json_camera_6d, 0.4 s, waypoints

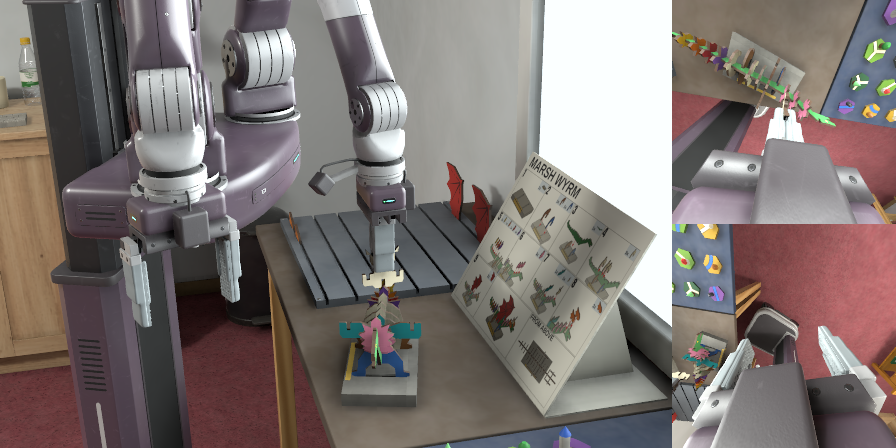R -164 84 1025, 4 94 35, -85 22 -49, 94. L 66 53 1328, 4 93 36, 20 34 -92, 5. Base. Camera 719, -4 -94 -35
{"right": {"position": [-0.164, 0.084, 1.025], "rotation": [0.530, 0.276, -0.802, -0.847, 0.218, -0.485], "gripper": 0.094}, "left": {"position": [0.066, 0.053, 1.328], "rotation": [0.979, -0.112, 0.171, 0.199, 0.340, -0.919], "gripper": 0.005}, "base": [0.000, 0.000, 0.000]}

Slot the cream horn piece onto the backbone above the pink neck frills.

{"right": {"position": [-0.164, 0.084, 1.025], "rotation": [0.530, 0.275, -0.802, -0.847, 0.218, -0.485], "gripper": 0.094}, "left": {"position": [0.053, 0.088, 1.262], "rotation": [0.997, -0.019, -0.072, -0.061, 0.347, -0.936], "gripper": 0.000}, "base": [0.000, 0.000, 0.000]}
